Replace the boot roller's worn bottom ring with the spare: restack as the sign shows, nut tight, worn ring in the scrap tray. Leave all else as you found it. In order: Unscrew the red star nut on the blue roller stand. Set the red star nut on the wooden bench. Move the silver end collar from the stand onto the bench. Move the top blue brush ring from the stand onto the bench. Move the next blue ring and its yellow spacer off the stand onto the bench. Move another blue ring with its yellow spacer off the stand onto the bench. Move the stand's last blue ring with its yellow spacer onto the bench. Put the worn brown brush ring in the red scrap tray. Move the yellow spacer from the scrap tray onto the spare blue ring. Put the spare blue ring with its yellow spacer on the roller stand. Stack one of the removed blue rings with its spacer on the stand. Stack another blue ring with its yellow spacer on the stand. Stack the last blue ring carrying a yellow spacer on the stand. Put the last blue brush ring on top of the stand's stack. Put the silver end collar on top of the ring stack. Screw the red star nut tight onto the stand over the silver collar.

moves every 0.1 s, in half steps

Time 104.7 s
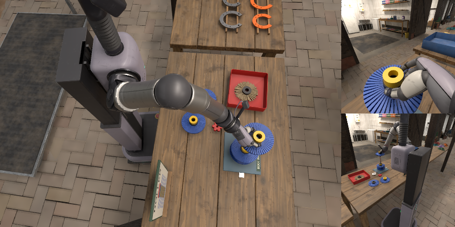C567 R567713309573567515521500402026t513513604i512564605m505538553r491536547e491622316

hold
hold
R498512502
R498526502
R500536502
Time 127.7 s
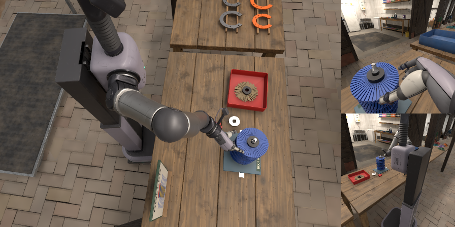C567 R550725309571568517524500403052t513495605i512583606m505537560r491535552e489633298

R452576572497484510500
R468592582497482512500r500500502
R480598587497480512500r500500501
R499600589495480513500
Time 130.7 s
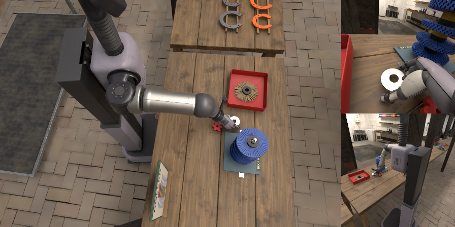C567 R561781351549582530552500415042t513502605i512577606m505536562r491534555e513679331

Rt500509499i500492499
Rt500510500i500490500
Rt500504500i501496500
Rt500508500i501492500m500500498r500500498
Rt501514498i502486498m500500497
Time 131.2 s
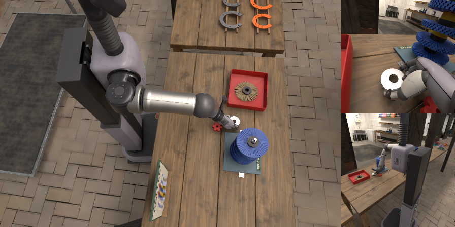C567 R561781350549582530552500415031t513509605i513570605m505536561r491534554e513679331

R500486500t501515498i501485498r500500498
R500460500t501517498i501483498m500500497r500500498
R499424494500504500500r500500498
R498394486500508500500m500500497r500500498
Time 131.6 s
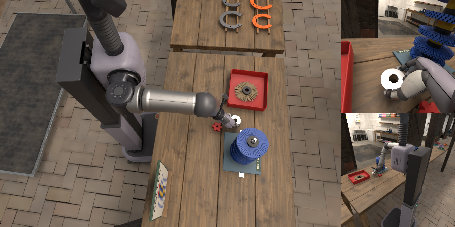C567 R562776350549582530552500415030t513510605i512569605m505536558r491534552e514675330

R500372480500510500500r500500498
R501362474500512500500
R501356472500514500500m500500498r500500498
R500356470500514500500
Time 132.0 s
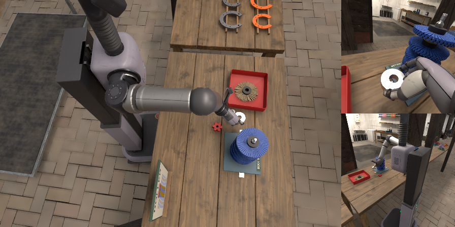C567 R562752345551582526545500411030t513510605i512569605m505536555r491534549e512656324

R500356470500514500500m500500498r500501498
R500356470500516500500
R500358470500516500500
R500358468500516500500m500501499r500501499e433408466
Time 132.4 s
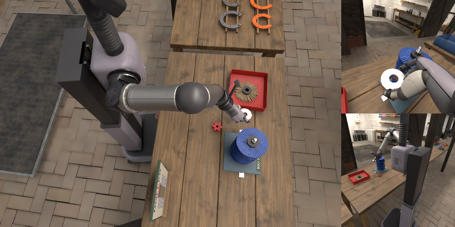C567 R563732340553582522538500408030t513510605i512569605m505536554r491535548e503637318

R503366457500516500500
R505378439500516500500
R508404412500516500500
R511436390500516498500
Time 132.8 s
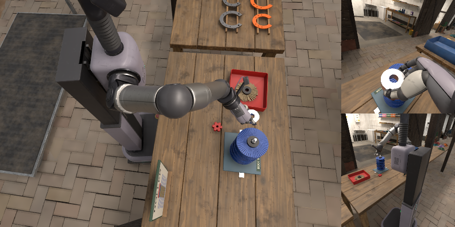C567 R564711329555582517529500404031t513510605i512569605m505537553r491536547e492625311

R512472382500516498500
R511502390500514500500
R508524414498510500500
R506540447498506500500
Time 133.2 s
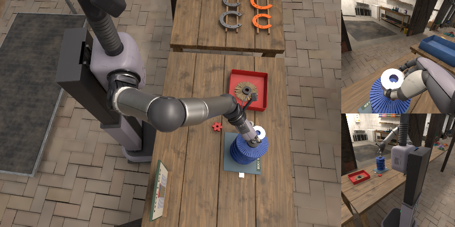C567 R566710313556582513523500403031t513510605i512569605m505537553r491536547e487626303

R501540474
hold
hold
R498502500
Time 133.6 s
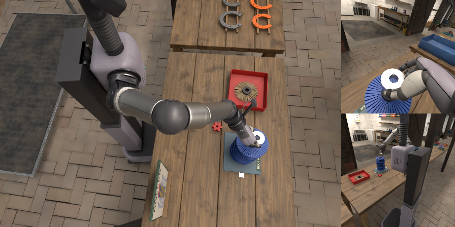C567 R567715309556582512521500402031t513510605i512569605m505537553r491536547e489629302

hold
hold
R498512502
R498524502
R498536504
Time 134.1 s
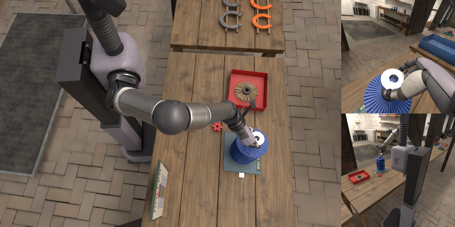C567 R567717309556582512521500402031t513510605i512569605m505537553r491536547e490630302

R500540504
R500540504
R498534502
R498524502
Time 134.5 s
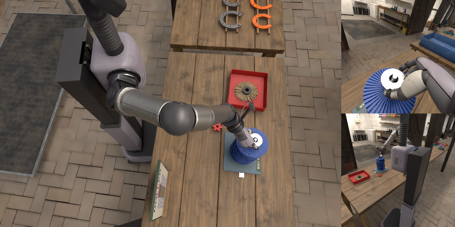C567 R567724309556582512521500402031t513510605i512569605m505537553r491536547e493634302

hold
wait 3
R498498502t501509499i501492499
Rt499500500i500499500
R498496502t500498500i500501500
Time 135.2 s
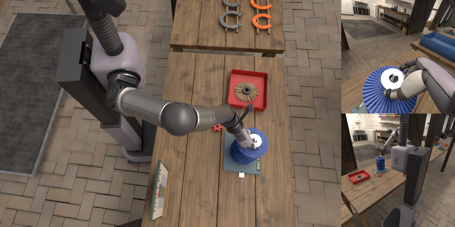C567 R567725309556582512521500402032t513509605i512570605m505537553r491536547e494635302

R496494500t500497500i500502500
R475486497t500497500i500503500
R451474494t500492500i500508500m500499502r500499502
R422468491500498502500i500507500m500500505r500499504
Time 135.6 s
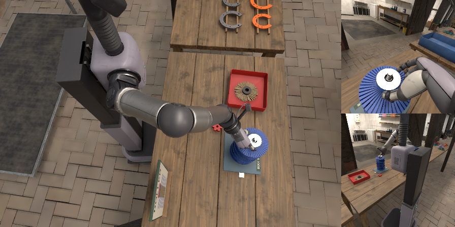C567 R562723308556582512521500402041t513503605i512576605m505537554r491535548e492633301

R405470493498494504500m500500505r500498505
R404498507497488512500m500500505r500499505e448478468
R414530522494480519500m500500505r500499504
R430562539491474525500r500500503
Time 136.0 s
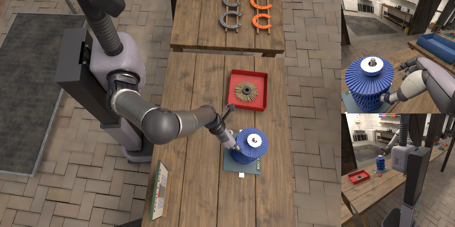C567 R547724309550586514529500404046t513499605i512579605m505537561r492534554e483629296

R444584553489468529500
R457596562488466532500
R464600569488464532500
R475600574486464532500
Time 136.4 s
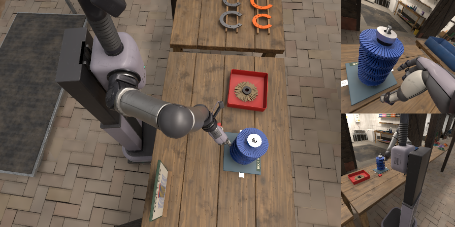C567 R540739319531594516546499411046t513499605i512579605m505537562r491534555e492634301

R483600579483464530500
R494600583481464528500
R503598588481464528500
R507596590481464526500
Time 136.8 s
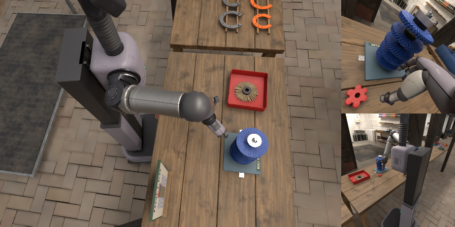C567 R538754330515598511561499421046t513499605i512579605m505537562r491534555e505644315

R508590588481466524500
R507574574482472518500
R505556558488480514500
R502532536493488507500
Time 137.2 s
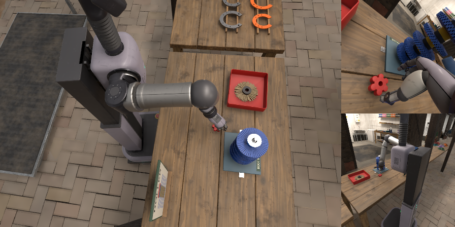C567 R539768343501600501574500433046t513499605i512579605m505537562r491534555e512654329

R500516518497494504500
hold
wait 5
R500498500
hold
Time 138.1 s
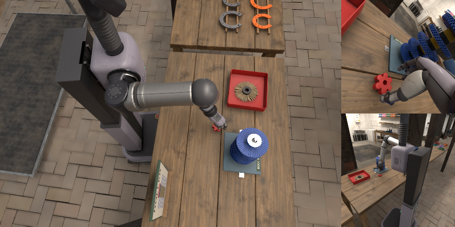C567 R539769344500600500575500434046t513499605i512579605m505537562r491534555e513656332

R500498500
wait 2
R498514500
R498530500
R498546500
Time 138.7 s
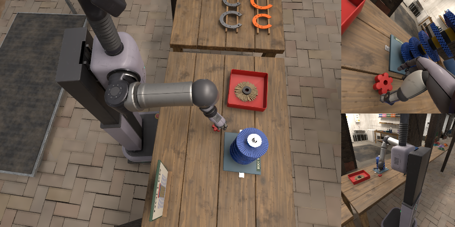C567 R539771343500600500575500434046t513499605i512579605m505537562r491534555e513658332

R500550500
R498546500
R498538502
R498524502
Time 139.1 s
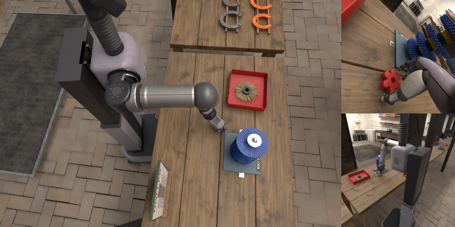C567 R539779343500600500575500434046t513499605i512579605m505537562r491534555e514665333

hold
hold
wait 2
Rt500505500i500495500
R498500500
